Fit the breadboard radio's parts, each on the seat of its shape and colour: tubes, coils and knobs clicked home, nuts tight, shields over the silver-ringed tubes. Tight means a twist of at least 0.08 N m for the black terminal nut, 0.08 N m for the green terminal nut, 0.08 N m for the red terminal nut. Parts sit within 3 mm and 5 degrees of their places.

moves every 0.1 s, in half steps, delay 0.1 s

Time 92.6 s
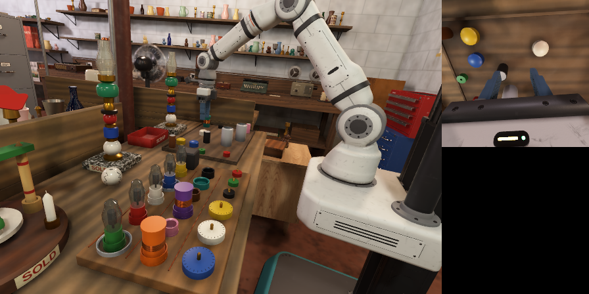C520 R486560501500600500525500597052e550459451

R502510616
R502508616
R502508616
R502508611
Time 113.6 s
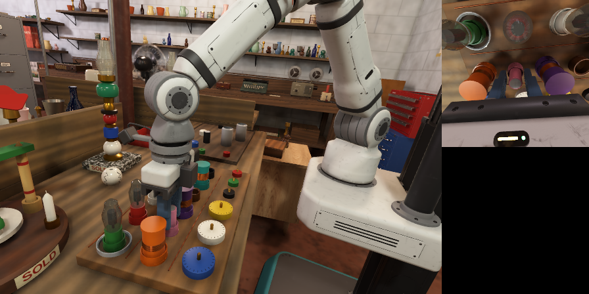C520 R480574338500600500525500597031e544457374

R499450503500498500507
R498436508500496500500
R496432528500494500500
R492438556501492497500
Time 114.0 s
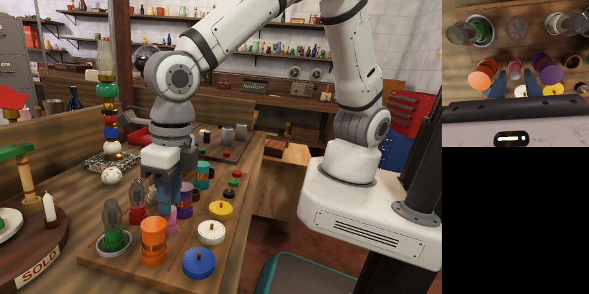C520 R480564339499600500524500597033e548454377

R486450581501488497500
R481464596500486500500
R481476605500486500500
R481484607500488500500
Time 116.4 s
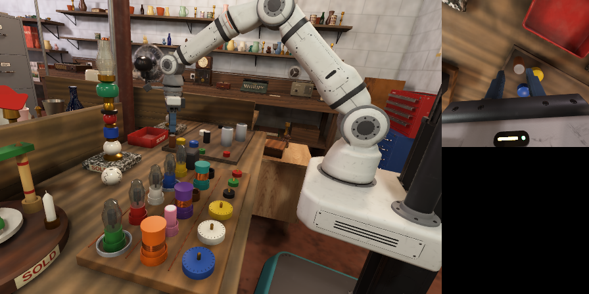C520 R457566461500600500471500596038e535463432

hold
hold
hold
R499514498
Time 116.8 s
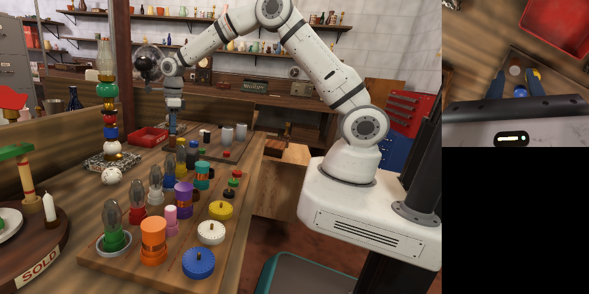C520 R457567462500600500470500595038e534464433

R499528498
R502540499
R502542499
R500536500
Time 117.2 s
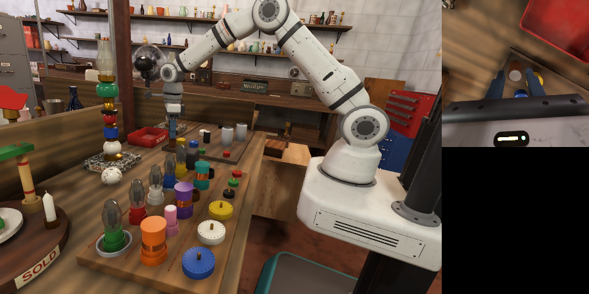C520 R457574462500600500470500595038e532466433

R498526501
R500512500
R502504499
hold
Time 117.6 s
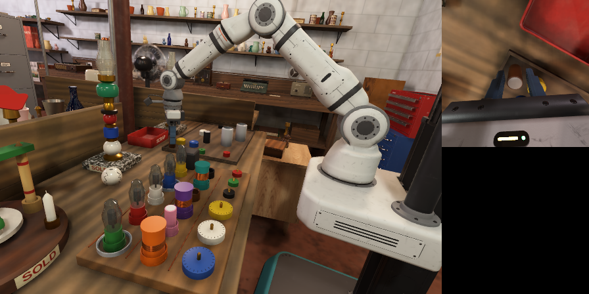C520 R457578462500600500470500595038e530468434

R500498500500498500494
hold
R500500500500500500500
R500500500500502500494
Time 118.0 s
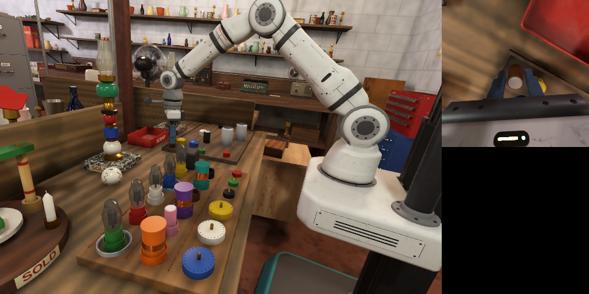C520 R457578462500600500470500595032e530468434

R500500500500500500494
R500500500500500500494
R500500500500500500494
hold
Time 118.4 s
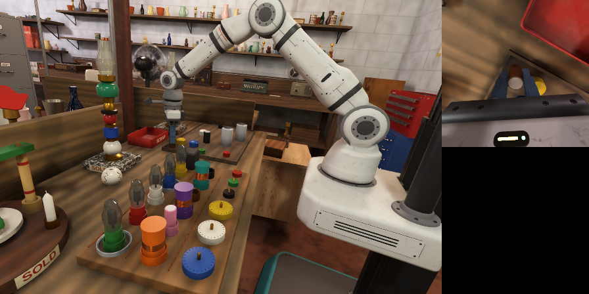C520 R457578462500600500470500595025e530468434

R500500500500500500494
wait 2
R502480499
R502458496500502500500
R507430481500508500500
R512418462500512500500
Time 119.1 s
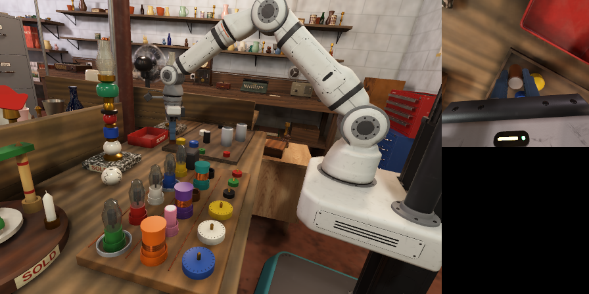C520 R457573461500600500471500596025e532466433

R521418438500514500500
R526428419500514500500
R530442407499514498500
R533452403499514498500
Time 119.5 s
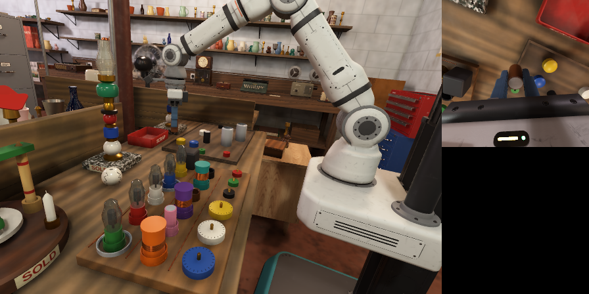C520 R463555444500600500482500598025e543453423

R533462400499514498500
R534466398500516500500
R535472395500516500500
R535474395500514500500
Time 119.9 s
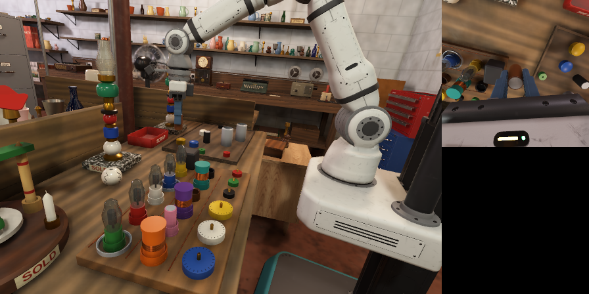C520 R469548426500600501492499600025e550447415

R534478393499514498500
R534482393499514498500
R534490393500514500500
R535496395498514501500
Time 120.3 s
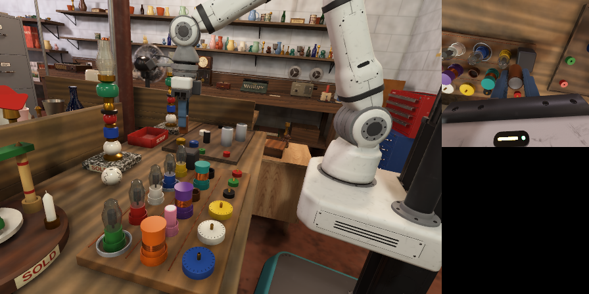C520 R476544403500600501503499600025e558442406

R535506395497516499500
R533518396499516498500
R531540404500514500500
R527558416500514500500
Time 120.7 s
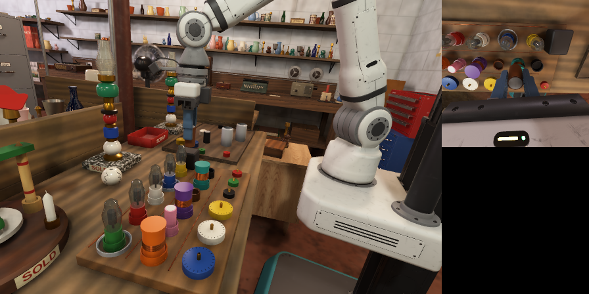C520 R483547380500600501514499599025e562441399

R519572439497514499500
R511578461498512501500
R507566481500508500500
R503544493500506500500
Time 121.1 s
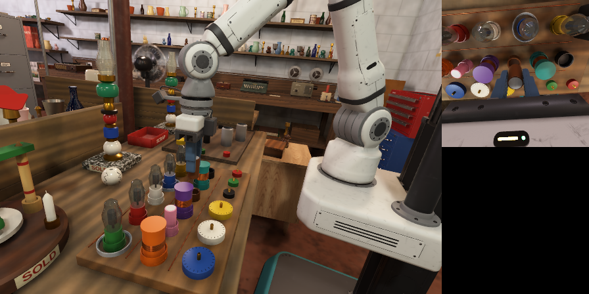C520 R487563368500600500524500597025e556445391

R500522500
hold
hold
hold
hold
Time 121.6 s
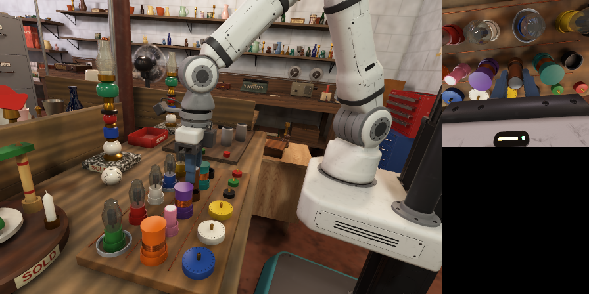C520 R487566368500600500525500597025e554446391

R500508500
R502516499
R500520500
R500516500
R500522500
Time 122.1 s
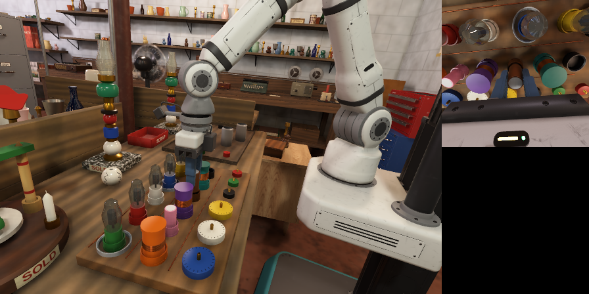C520 R487569368500600500525500597025e553447390

R500526500
R500520500
hold
hold
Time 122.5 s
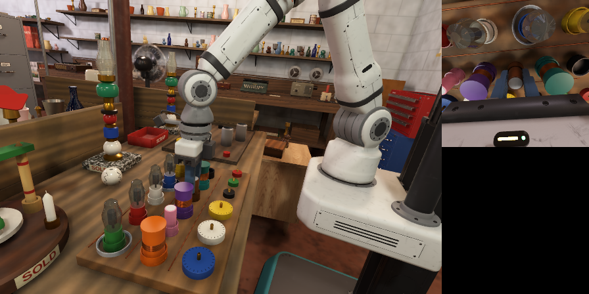C520 R487573368500600500525500597025e550449389

R500502500500500500510
hold
hold
hold
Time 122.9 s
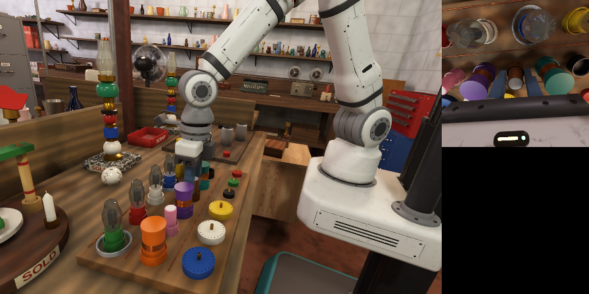C520 R487574368500600500525500597035e550449389

R500490500
R500472500
R501454502500500500507
R500444507
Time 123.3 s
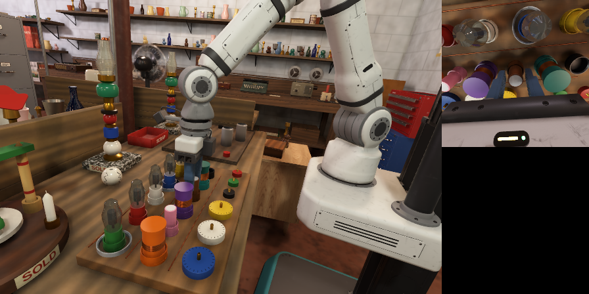C520 R487570368500600500525500597039e551448390

R500448528
R501458556
R505474581
R503486598
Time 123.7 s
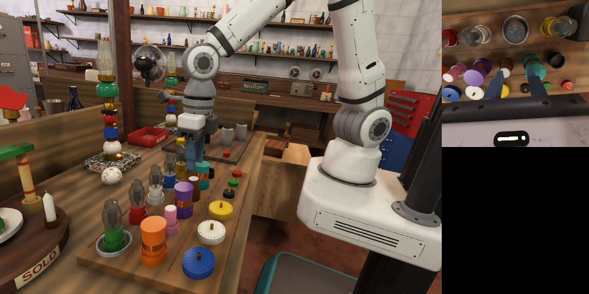C520 R487560377500600500525500597042e558443394

R503494606
R502500608
R503504610
R503508610
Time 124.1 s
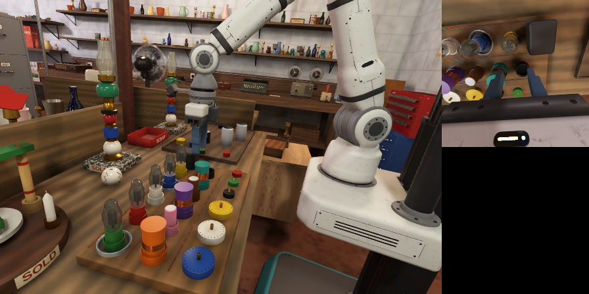C520 R488559399500600500525500597042e561441403

R502510608
R504512607
R502512608
R502510608500500500500
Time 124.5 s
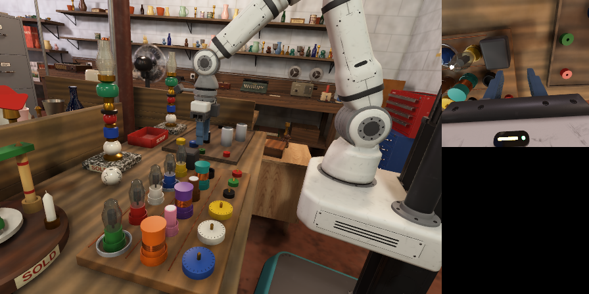C520 R489561422500600500525500597042e560442411

R502510608
R502512608
R502512608
R502512608
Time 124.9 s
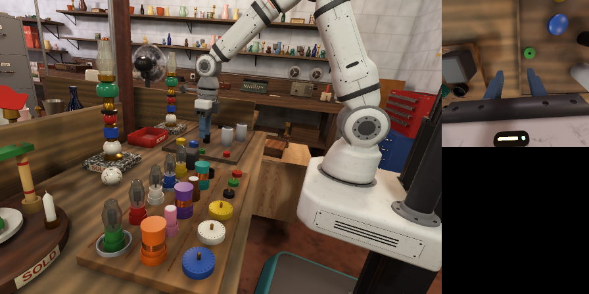C520 R489564446500600499525501597042e557444421

R502510608
R502510608
R502510604
R501508595
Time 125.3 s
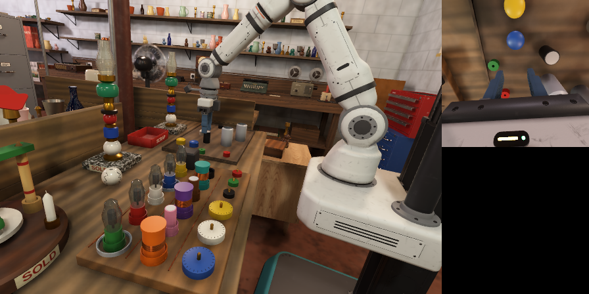C520 R490566469500600499525501597042e554448432

R502506576
R503504555
R501502532
R501500513
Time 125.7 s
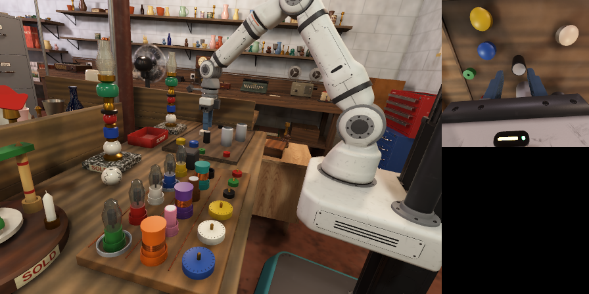C520 R490567484500600500525500597042e552453441

hold
hold
hold
R500512500
R498526501
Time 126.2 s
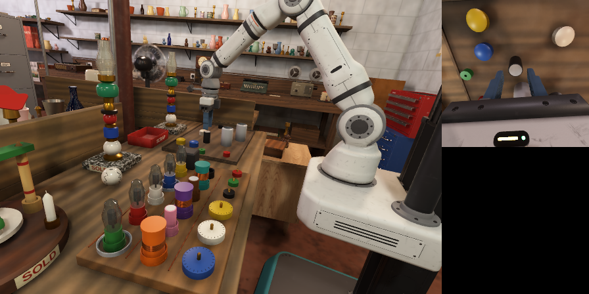C520 R490567484500600500525500597042e552453441

R498540501
R500544500
R502538499
R502526499
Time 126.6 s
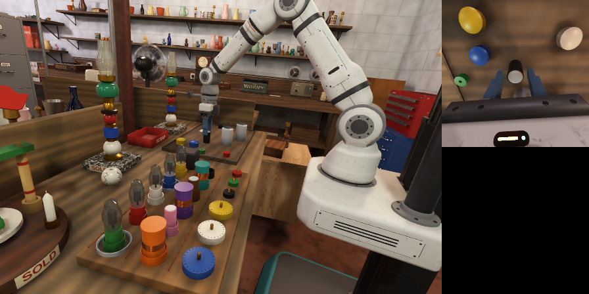C520 R490575485500600500525500597042e549456444

R500512500
hold
R500500500
R500500500500500500494
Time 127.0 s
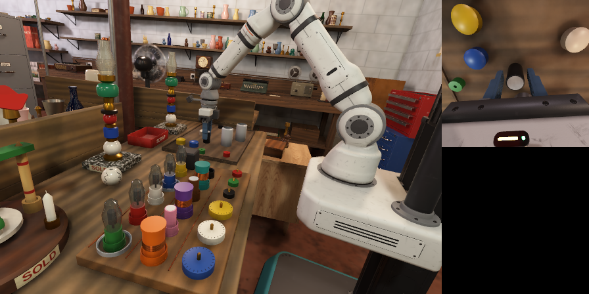C520 R490578485500600500525500597042e548458445

hold
hold
R502498499500500500494
hold
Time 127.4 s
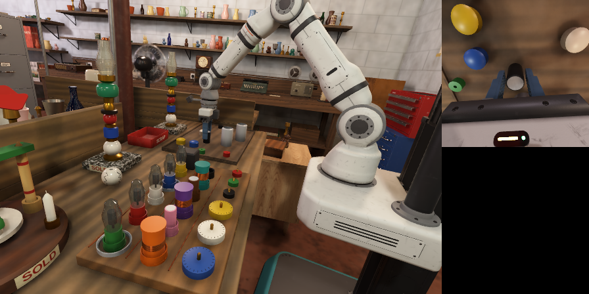C520 R490578485500600500525500597036e548458445

R500500500500500500494
hold
R500500500500500500494
R500500500
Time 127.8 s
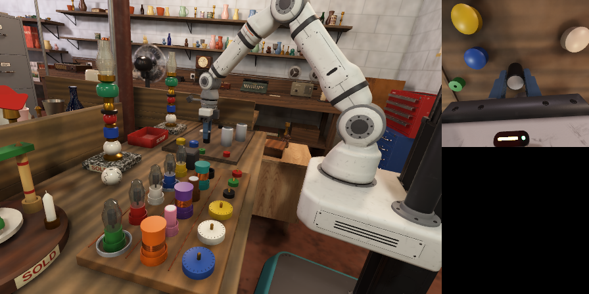C520 R490578484500600500525500597029e548458445

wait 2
R501486497
R501472490
R502466468
R503468442
R504466418
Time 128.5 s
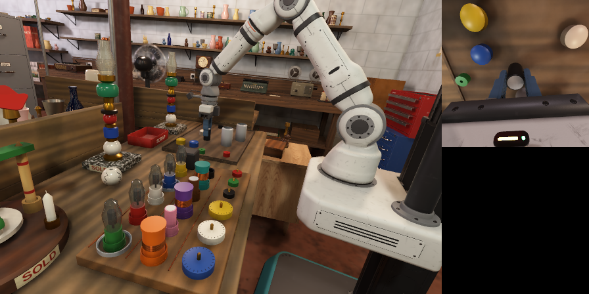C520 R490574482500600500525500597029e550455442

R507464403
R508462397
R507462395
R507464395
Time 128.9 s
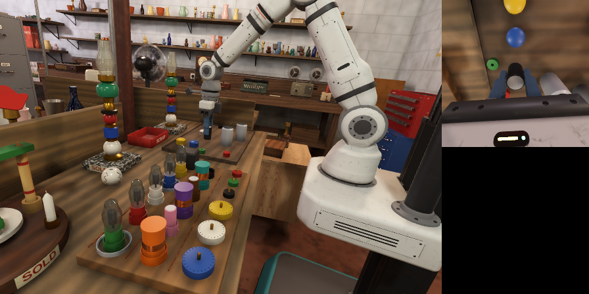C520 R491566462500600500525500597029e555447430

R507464395
R507464395
R506466394
R508474393
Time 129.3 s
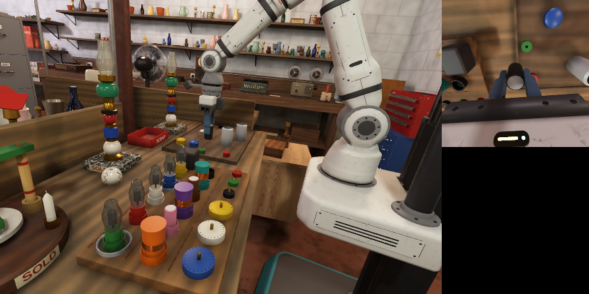C520 R493559440500600500525500597029e563441419

R507482391
R506502394
R505522396
R505540408
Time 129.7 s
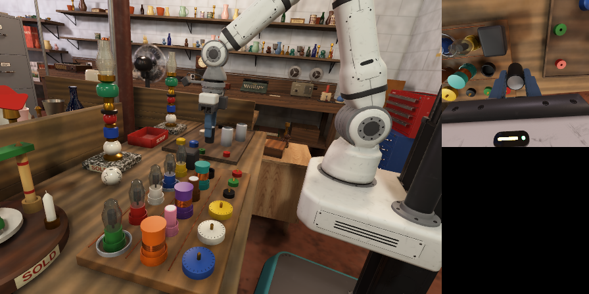C520 R494555417500600500525500597029e567439410

R505546422
R503542447
R501530467500500500500
R500516484
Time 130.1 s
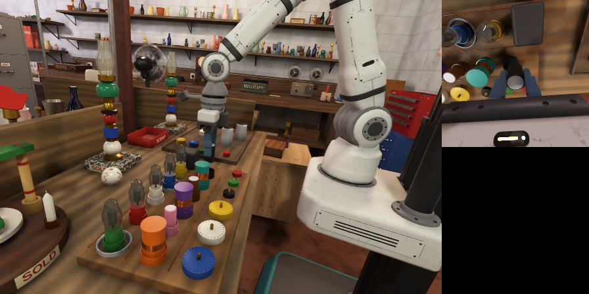C520 R495564400500600500525500597029e563440404

hold
hold
hold
hold
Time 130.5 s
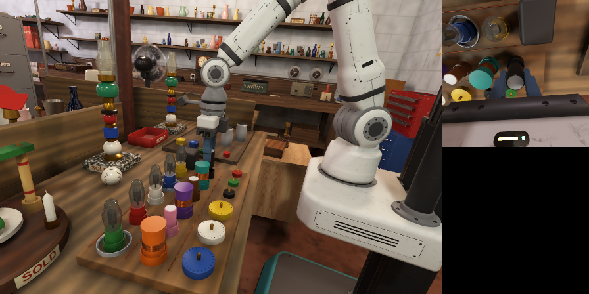C520 R495566398500600500525500597029e561441403

R501508502
R499516503
R498520501
R500518500
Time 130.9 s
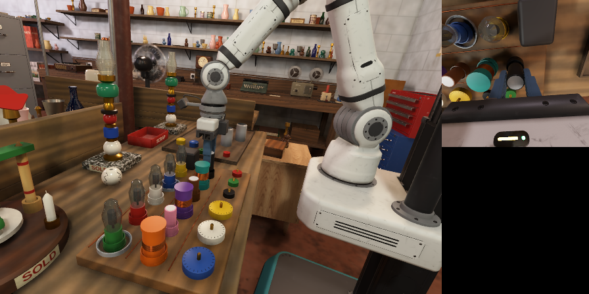C520 R495568399500600500525500597029e560442403

R500522500
R500526500
R500518500
hold
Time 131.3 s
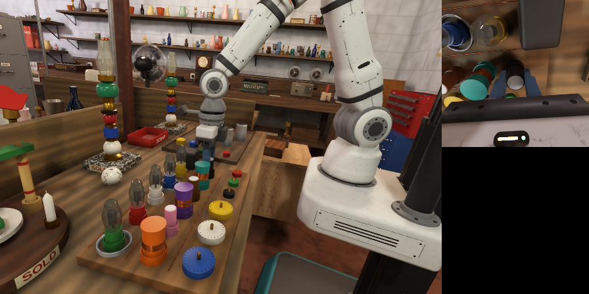C520 R495573399500600500525500597029e556444403

hold
R500502500500500500510
hold
hold
hold
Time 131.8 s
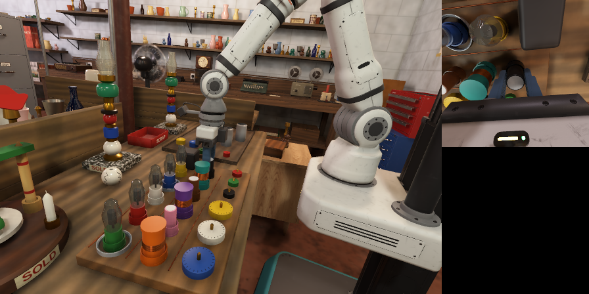C520 R495573399500600500525500597035e556444403

R500490500
R500474500
R499460503
R499456505
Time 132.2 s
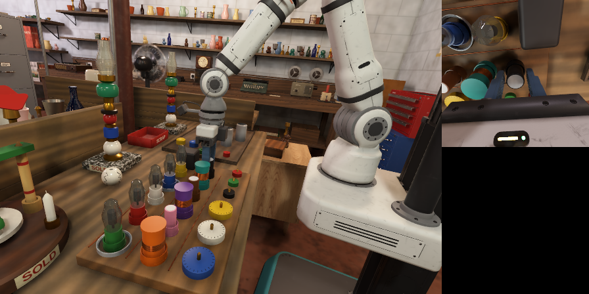C520 R495570399500600500525500597039e559442403

R495466519500500500511
R490478541
R484486566
R478486588
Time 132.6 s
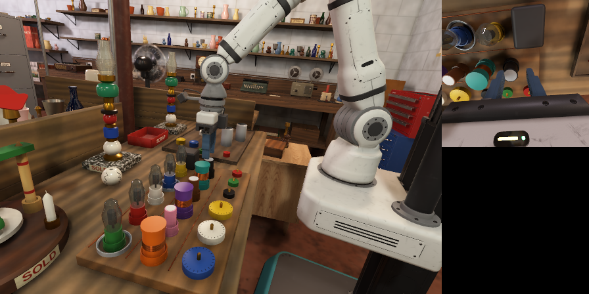C520 R494564403500600500525500597041e562441405

R477488601
R476488603
R475492602
R473494603
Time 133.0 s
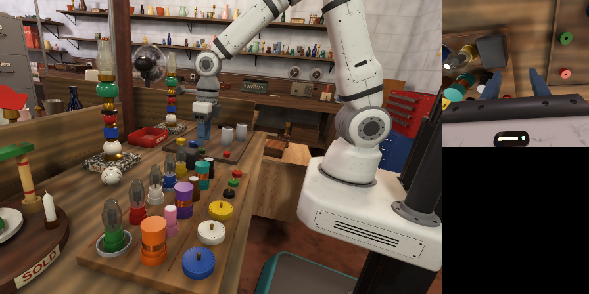C520 R489561423500600500525500597050e560442413

R474500604
R476508603
R477520601
R476532599
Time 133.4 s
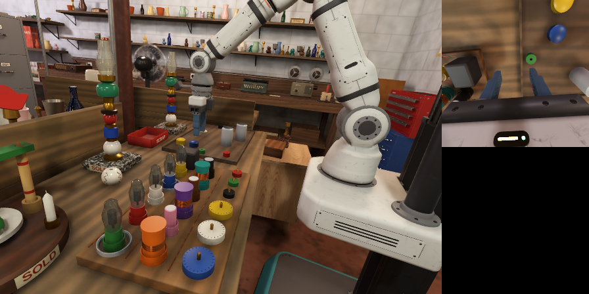C520 R484561445500600500525500597050e555446422

R478540591
R481544577
R486542558
R491534538
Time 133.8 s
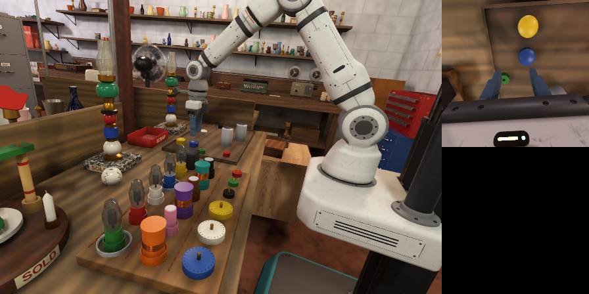C520 R479569464500600500525500597050e546454433

R495520522
hold
hold
hold
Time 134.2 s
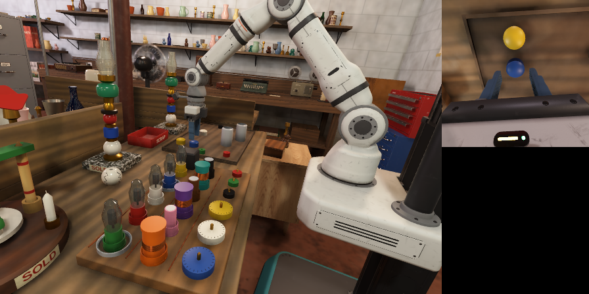C520 R478574470500600500525500597050e543457437

R500500500
R500504500
R500518500
R500534500
